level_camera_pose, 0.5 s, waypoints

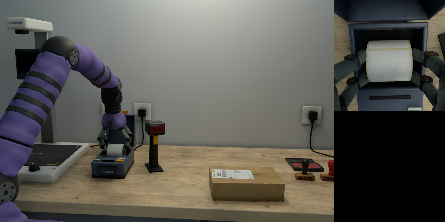R -198 375 1271, 2 98 20, 100 0 -9, 54, tips 18 -35 146, 18 35 146, -18 35 146, -18 -35 146. Camera 1357, 0 18 98, 100 0 0
R451594568502598520600500491054t500500500i500500500m500500500r500500500

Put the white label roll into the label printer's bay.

R450598568502598521600500491039t500510498i500485497m500486497r500514497
